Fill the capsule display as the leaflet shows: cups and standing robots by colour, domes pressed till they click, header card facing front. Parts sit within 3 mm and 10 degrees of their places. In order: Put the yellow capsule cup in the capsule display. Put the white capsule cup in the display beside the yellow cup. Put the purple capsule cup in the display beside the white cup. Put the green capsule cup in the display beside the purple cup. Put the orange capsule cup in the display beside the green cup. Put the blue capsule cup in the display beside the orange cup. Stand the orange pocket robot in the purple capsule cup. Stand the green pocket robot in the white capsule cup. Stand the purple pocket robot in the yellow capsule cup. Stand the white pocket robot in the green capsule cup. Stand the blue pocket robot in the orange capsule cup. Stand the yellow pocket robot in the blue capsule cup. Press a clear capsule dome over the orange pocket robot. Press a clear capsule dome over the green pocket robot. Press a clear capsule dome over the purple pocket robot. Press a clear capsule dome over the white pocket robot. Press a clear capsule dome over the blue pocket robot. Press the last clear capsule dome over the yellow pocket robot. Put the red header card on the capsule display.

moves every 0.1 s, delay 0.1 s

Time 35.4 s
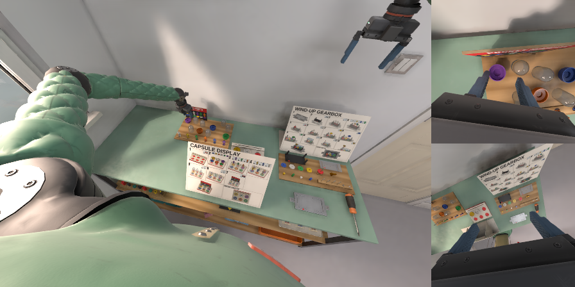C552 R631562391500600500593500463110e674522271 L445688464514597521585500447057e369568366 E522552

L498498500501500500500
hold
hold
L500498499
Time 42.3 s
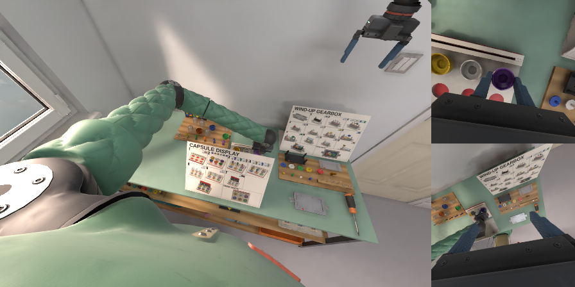C552 R630562391500600500593500463110e673522272 L566695385506596526598500479046e448589385 E522552

hold
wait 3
L497499500
hold
L498499500
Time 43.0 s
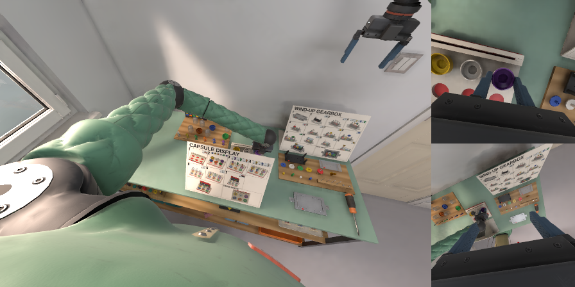C552 R630562391500600500593500463110e673522272 L566695385506596526598500479046e448590385 E522552

hold
hold
L499500499
L498502499
L498505499
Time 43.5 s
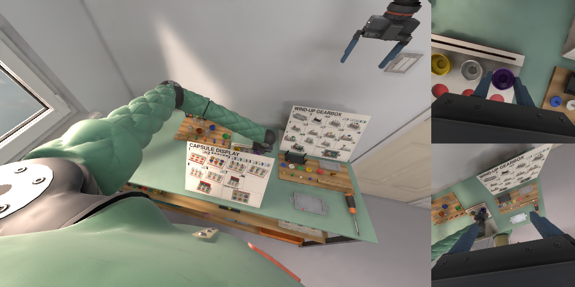C552 R630562391500600500593500463110e673522272 L566696385506596526598500479046e448590385 E522552

L498507500e508505498
L499508500
L499507500
L499506499
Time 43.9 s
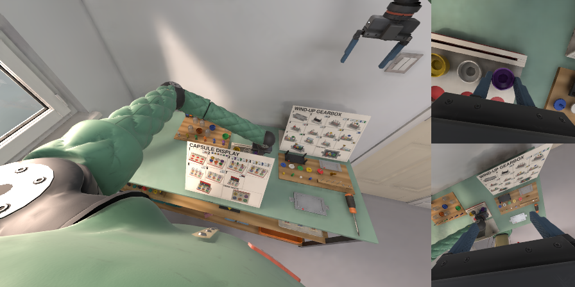C552 R630562391500600500593500463110e673522272 L566699385506596526598500478046e449591384 E522552

L499505500
hold
hold
L499500500500500500511
hold
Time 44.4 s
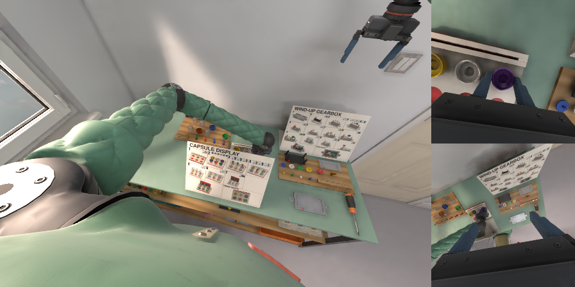C552 R630562391500600500593500463110e673522272 L566701385505597526598500479046e450592384 E522552

hold
hold
L498495499
L498491499
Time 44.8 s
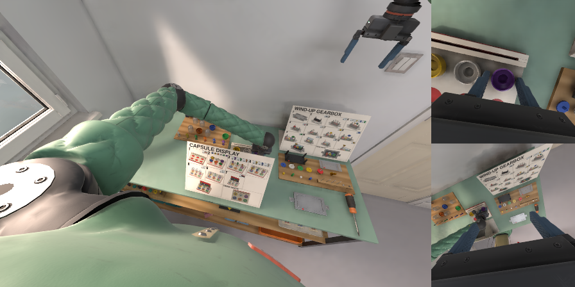C552 R630562391500600500593500463110e673522272 L566701385505597526598500479057e450592384 E522552

L497486500
L494481503499500500500
L488478508498500500500e491488504
L480478514497500500500e485485505
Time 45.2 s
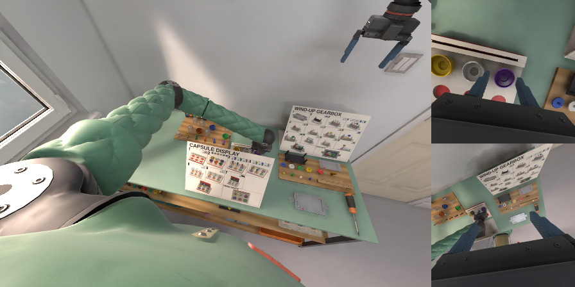C552 R630562391500600500593500463110e673522272 L564694387505597524598500478057e446588385 E522552

L472482520496500501500e477487504
L465488525495500501500e472491502
L458493530494500501500e470491501
L455496533494500502500
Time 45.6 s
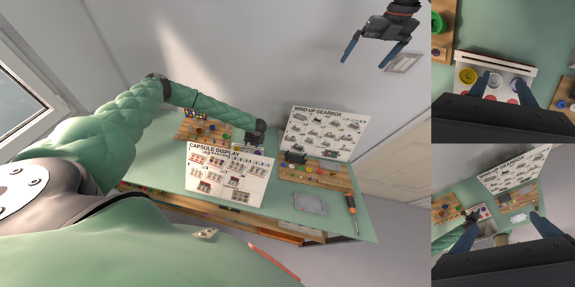C552 R630562391500600500593500463110e673522272 L552689396504598519598500478057e436583387 E522552

L455498532494500502500
L455499532493500501500
L456499531493500501500e476497497
L457499531494500502500e480496497
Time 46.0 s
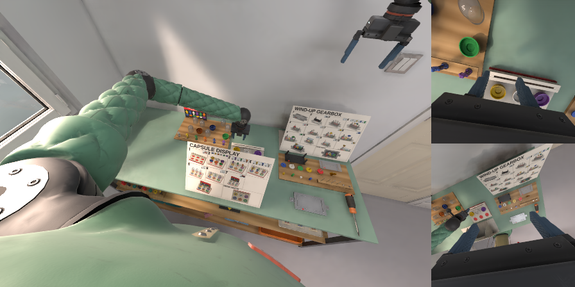C552 R630562391500600500593500463110e673522271 L533689410502600509598500478057e420580385 E522552

L462498528495500502500e485499497
L469499522496499501500e489501497
L477498516497500501500e497501499
L485498510498500501500
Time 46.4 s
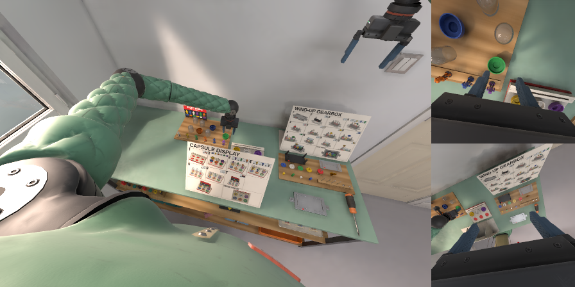C552 R630562391500600500593500463110e674522271 L519689421501600502598500479057e410577384 E522552

L492498505
L497499501
L499499500500500500500
hold
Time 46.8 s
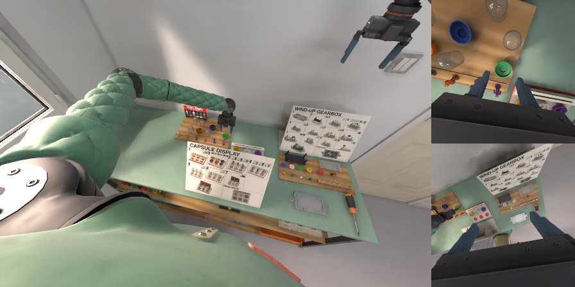C552 R630562391500600500593500463110e674522271 L516689423500600500598500479057e408577383 E522552

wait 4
L500498498
hold
hold
hold
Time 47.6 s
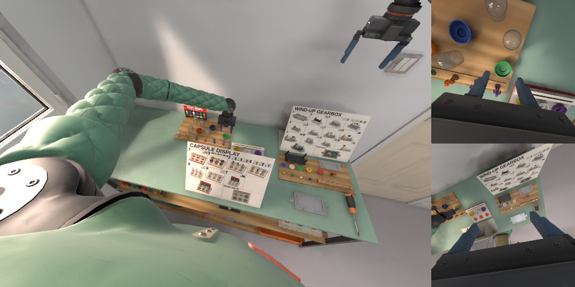C552 R630562391500600500593500463110e674522271 L516689423500600500598500479057e408577383 E522552

L500503499
L500507499
L499513499
L499518499
L499521499
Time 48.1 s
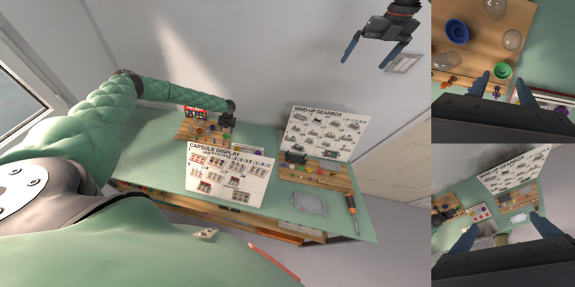C552 R630562391500600500593500463110e674522271 L516692423500600500598500479057e409579383 E522552

L499520499
L499516499e514512500
L499510499
hold
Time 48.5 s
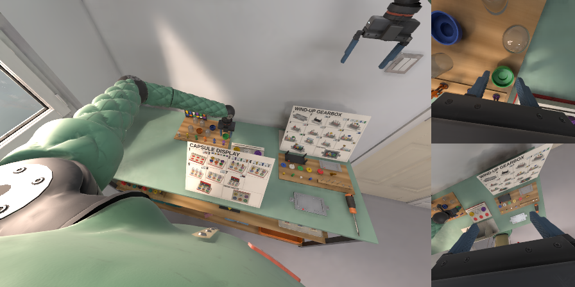C552 R630562391500600500593500463110e674522271 L516701423500600500598500479057e412583383 E522552

L500500499
hold
L500498499500500500482
hold
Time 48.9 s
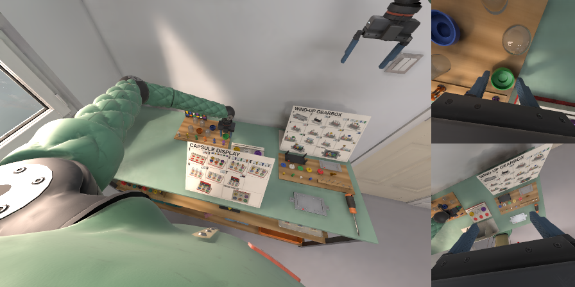C552 R630562391500600500593500463110e674522271 L516702423500600500598500479057e412584383 E522552

hold
L499499499
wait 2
L499494499500500500490
L500489499
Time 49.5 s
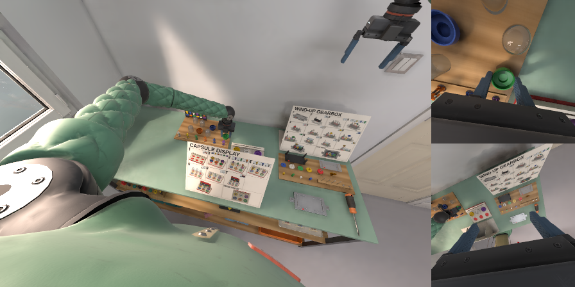C552 R630562391500600500593500463110e674522271 L516702423500600500598500479046e412584383 E522552

L502484496
L505480492
L511478485
L518480477e513495504
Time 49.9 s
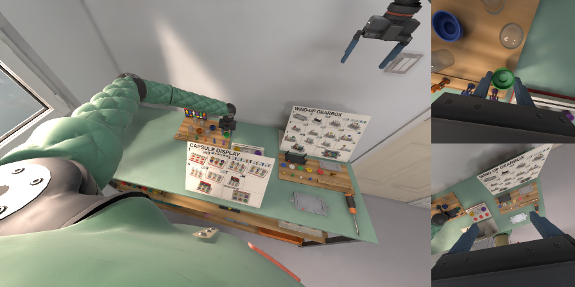C552 R630562391500600500593500463110e674522271 L518695421500600500598500479046e411581383 E522552

L524487470e521499505
L530492464e525505504
L535497458e531509504
L536500457e533511503
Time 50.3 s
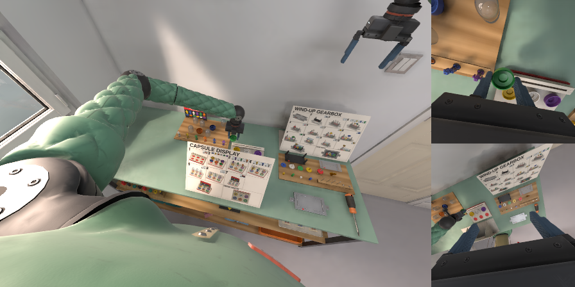C552 R630562391500600500593500463110e674522271 L529691408500600500598500479046e416579385 E522552

L537500456e535512502
L536501455e536513501
L536501455e537514500
L535502456e538514499
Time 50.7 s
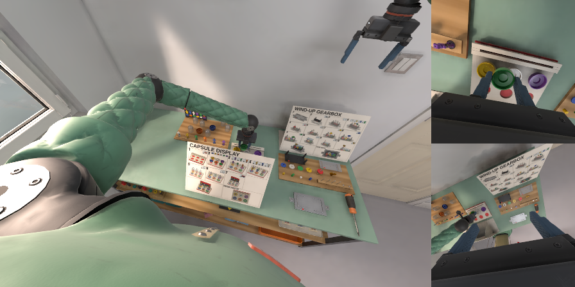C552 R630562391500600500593500463110e673522271 L545692389500600500598500479046e428583386 E522552

L531503461e536514498
L529505463e535516496
L523506471e529514496
L517505479e523511496
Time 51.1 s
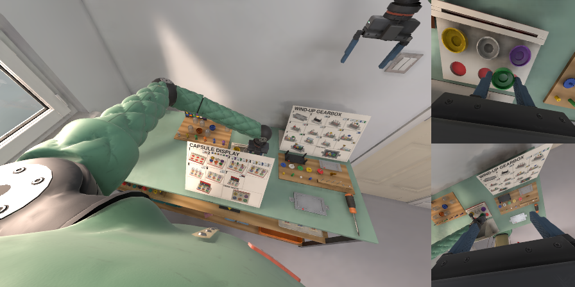C552 R630562391500600500593500463110e673522272 L558694373499600500598500479046e441588385 E522552

L509505487e516510496
L504504493e510507497
L500502497
L499500498
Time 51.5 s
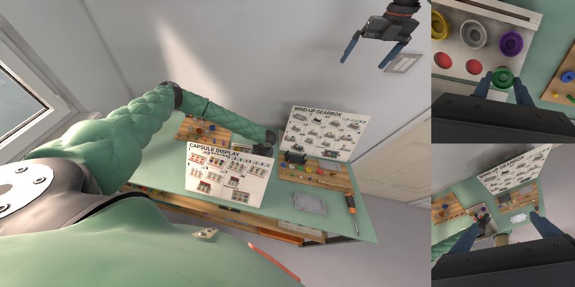C552 R630562391500600500593500463110e673522272 L562696368500600500598500479046e447590384 E522552

hold
hold
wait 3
L498498500
hold
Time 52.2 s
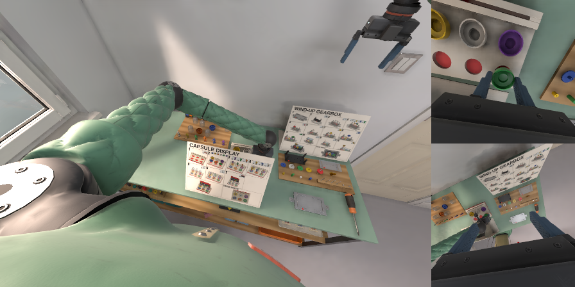C552 R630562391500600500593500463110e673522272 L563696368500600500598500479046e447591384 E522552

L498499500
hold
hold
L499500499
L499502499
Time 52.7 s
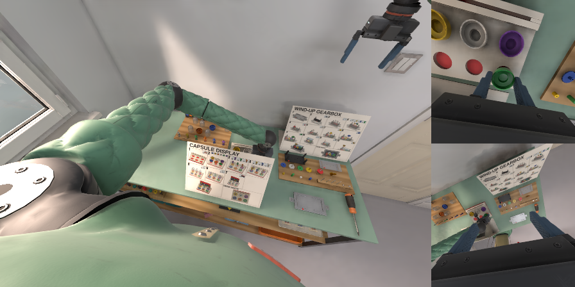C552 R630562391500600500593500463110e673522272 L562696368500600500598500479046e447590384 E522552

L499504499
L499506499
L499507499
L498507499
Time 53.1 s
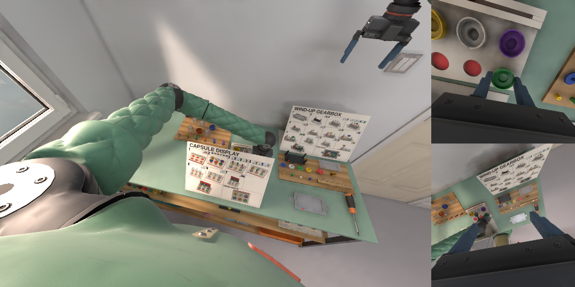C552 R630562391500600500593500463110e673522272 L562699368500600500598500479046e448592384 E522552

L498506499
L499504499
hold
hold
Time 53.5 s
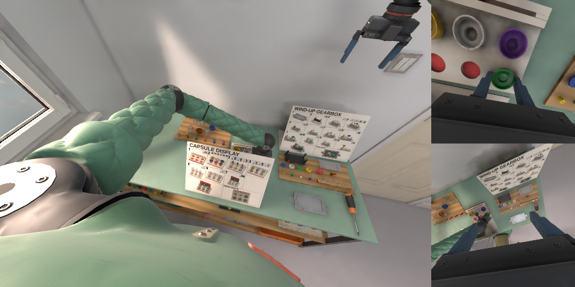C552 R630562391500600500593500463110e673522272 L562702368500600500598500479046e448594383 E522552

hold
L499500499500500500511
hold
hold
hold
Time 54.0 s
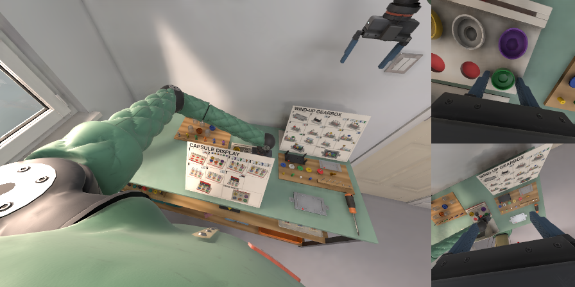C552 R630562391500600500593500463110e673522272 L562702368500600500598500479057e448594383 E522552

L499496499
L499492499
L497486501
L494481503e497491503
